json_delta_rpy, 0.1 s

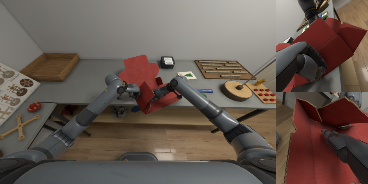R 516 -157 773, -3 -1 -100, 14 99 -2, 28, tips 59 103 74, 33 142 97, 6 153 101, -22 144 97. L 505 19 829, 2 -7 -100, -38 92 -7, 0, tips 15 -45 120, 24 -51 124, 6 -54 122, -13 -51 121. Base. Head 0 52. Camera 121 -2 1370, 62 0 -78, 0 -100 0

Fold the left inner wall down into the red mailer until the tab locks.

{"right": {"grip": 0.14}, "left": {"position": {"x": -0.5, "y": 0.9, "z": -0.5}, "thumb": {"thumb_x": -1.4, "thumb_y": 7.2, "thumb_z": 2.8}, "index": {"index_x": 1.0, "index_y": -5.1, "index_z": 1.8}, "middle": {"middle_x": 0.0, "middle_y": -2.0, "middle_z": 0.0}}}
